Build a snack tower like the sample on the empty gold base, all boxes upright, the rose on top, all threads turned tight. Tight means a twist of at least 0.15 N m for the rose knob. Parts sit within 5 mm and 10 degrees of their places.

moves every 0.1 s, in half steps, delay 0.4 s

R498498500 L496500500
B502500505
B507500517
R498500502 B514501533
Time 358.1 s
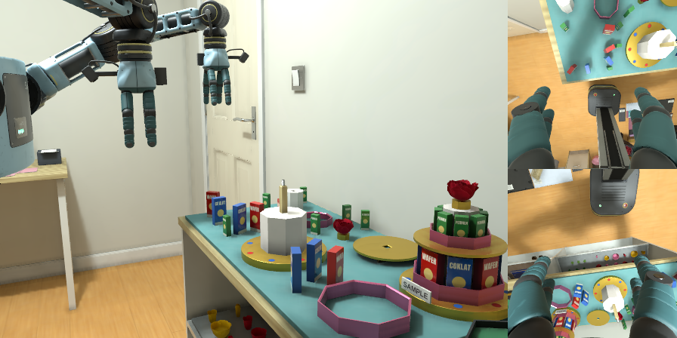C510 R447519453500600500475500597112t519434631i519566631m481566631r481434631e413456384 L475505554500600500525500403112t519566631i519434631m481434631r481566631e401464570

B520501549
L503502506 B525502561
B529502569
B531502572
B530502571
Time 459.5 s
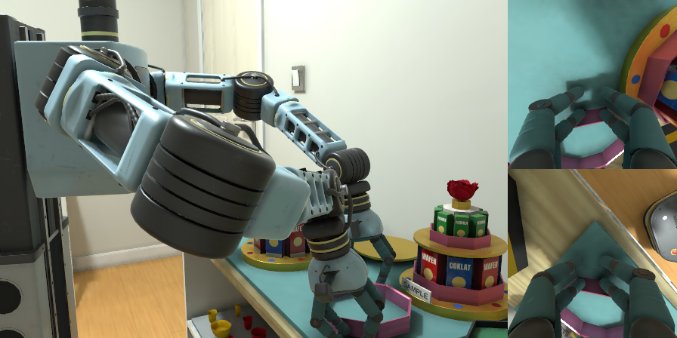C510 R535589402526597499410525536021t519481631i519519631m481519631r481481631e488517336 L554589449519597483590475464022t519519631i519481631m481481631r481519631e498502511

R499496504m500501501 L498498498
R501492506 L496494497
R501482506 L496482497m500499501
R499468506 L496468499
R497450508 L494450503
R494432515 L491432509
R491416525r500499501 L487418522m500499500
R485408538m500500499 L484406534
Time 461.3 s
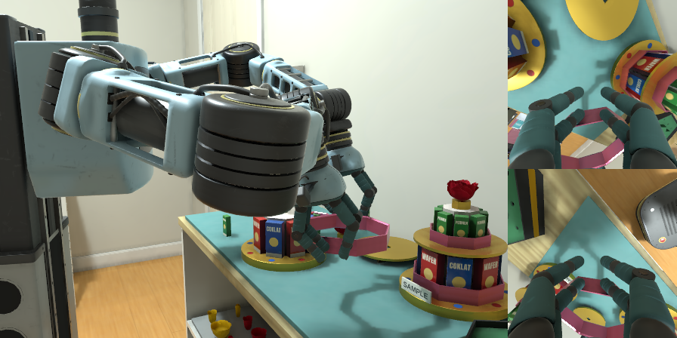C510 R529559418526596499410525536021t519481631i519519631m481519631r481481631e498511345 L547559464520596483590475464022t519519631i519481631m481481631r481519631e491482531

R462452597m500500501r500500499e544440599 L459452596
R459452596e538432596 L459452594
R459456596e528428599 L459456596e451498542
R459462596e518440601 L459462596e425508560
R460472598e512454601 L458472598
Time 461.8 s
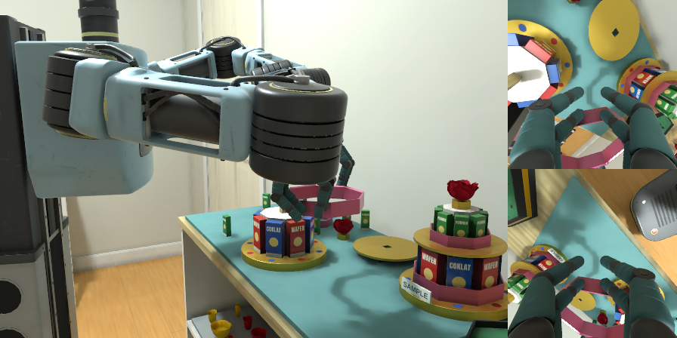C510 R522549437526596499410525536021t519481631i519519631m481519631r481481632e510507362 L540548482520596482590475464022t519519631i519481631m481481631r481519631e479477548

R460488598 L456488598r500501501
R461514593 L459512594
R464540585 L464538585
R472566568r500500501 L470566566m500500499
R480584547m500500499 L478584549
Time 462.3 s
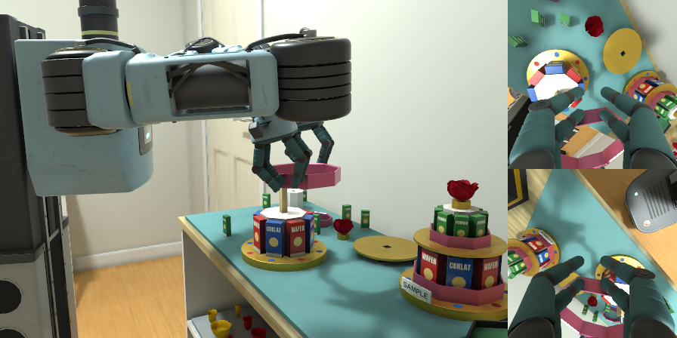C510 R513540458526596498410525536021t519481631i519519631m481519632r481481631e515494387 L531540503520596482590475464022t519519631i519481631m481481631r481519631e460479563

R485586528 L484586530
R492576513 L490578517
R492558503 L493560509m500500501r500500499
R496542499 L497544504
hold
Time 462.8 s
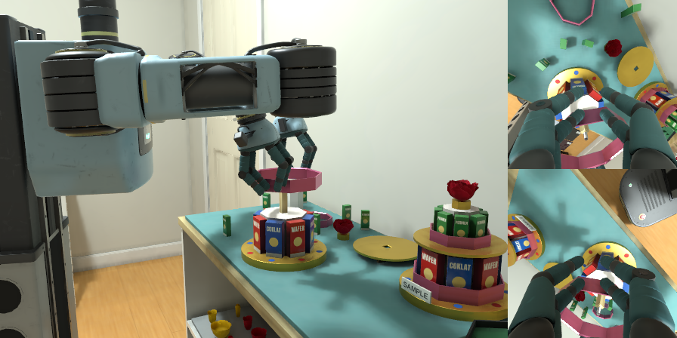C510 R507551473526596498410525536021t519481631i519519631m481519631r481481631e514499401 L525550518520596482590475464022t519519631i519481631m481481630r481519632e451487570

R498512498 L498512500
L498502498
R498500498
Rm500500501
hold
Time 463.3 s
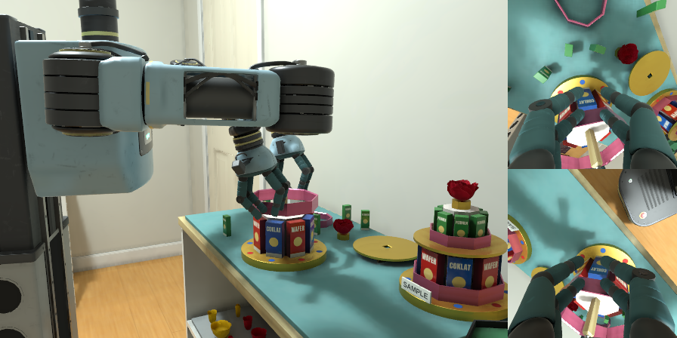C510 R506561474526596499410525536021t519481631i519519631m481519631r481481632e514503402 L525560520519597482590475464022t519519631i519481631m481481631r481519631e451489570

hold
Rr500500499
R499500494 L499498494r500500501
hold
hold
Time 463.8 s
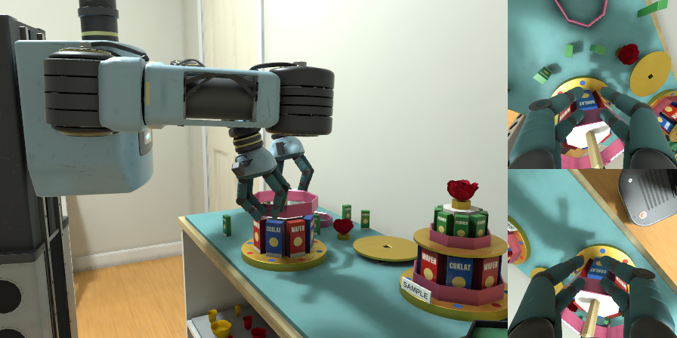C510 R506561474526596499410525536021t519481631i519519631m481519631r481481632e514503402 L525561521519597483590475464022t519519631i519481631m481481631r481519631e451490570

R500500496m500499499
L498498496
hold
Lr500499499
R498502498 L498504496
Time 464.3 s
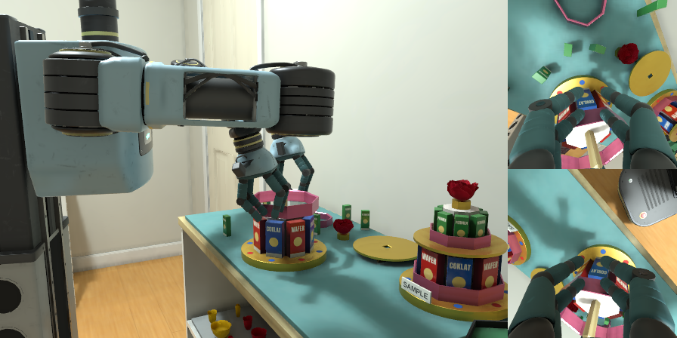C510 R506561474526596499410525536021t519481631i519519631m481519632r481481631e514503401 L525561520519597483590475464022t519519631i519481631m481481631r481519632e451489570

R496512499 L498512496
R496520499500502500500 L498520496500502500500
R496524499r500500501 L498522496
R498524498 L500524496
R498526498 L498526498
R498532498 L498532498
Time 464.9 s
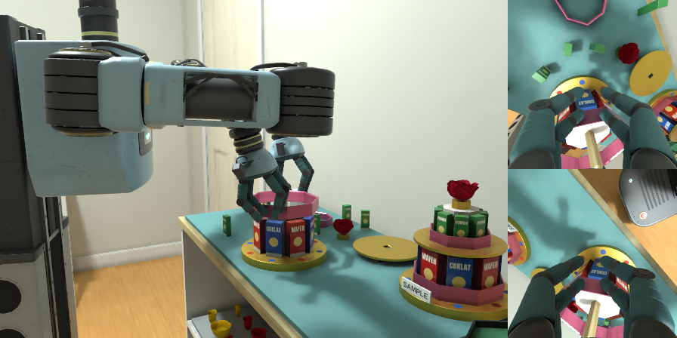C510 R506562474526596499410525536021t519481631i519519631m481519631r481481631e514503401 L525561520519597483590475464022t519519631i519481631m481481631r481519631e452490570

R500542498 L498542498m500500499
R500554498m500501500 L498552498e514522496
R500564498 L498564498r500501500e516528496
R498566498 L498566498
R498560498 L498560496
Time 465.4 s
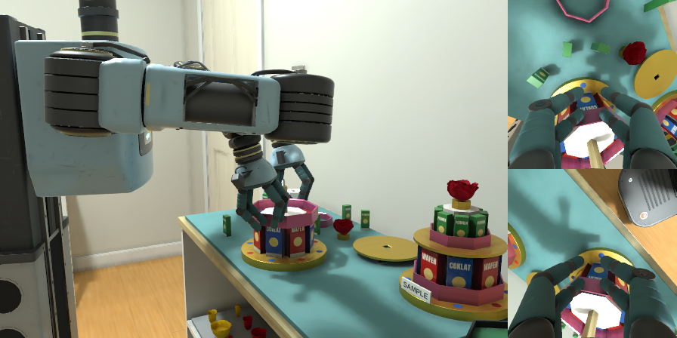C510 R506567474526596498411525537021t519481631i519519631m481519631r481481631e514506402 L525567520519597482590475463022t519519631i519481631m481481631r481519631e453491570

R498550498 L498550498m500500501
R498536498m500500501 L496536497
R498526498r500500499 L498524498
R498514498 L498514498
R498508498m500499500 L498508498r500499500
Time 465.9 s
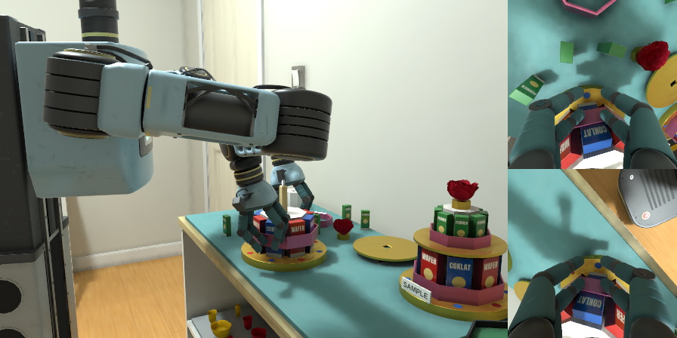C510 R506581474526597498411525537021t519481631i519519631m481520631r481481632e513513403 L525580520519597482590476463022t519519631i519481631m481481630r481519631e456496569

hold
hold
hold
R497500494 L500498502m500499500
R495498489 L503498508
